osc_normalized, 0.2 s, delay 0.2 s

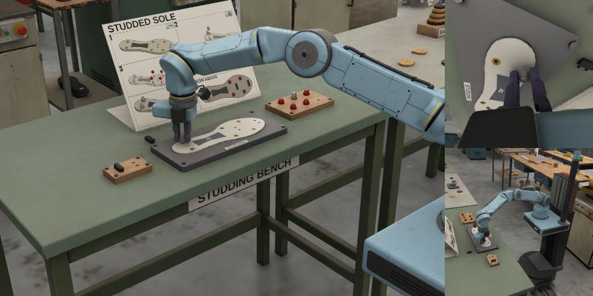R 707 274 920, 0 0 -100, 85 53 0, 16. Base. Camera -480 1065 1608, 71 -54 -45, -62 -79 -3

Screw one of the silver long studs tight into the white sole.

[-0.002, 0.019, 0.000, 0.001, 0.000, -0.583, 1.00, 0.000, 0.000, 0.000]
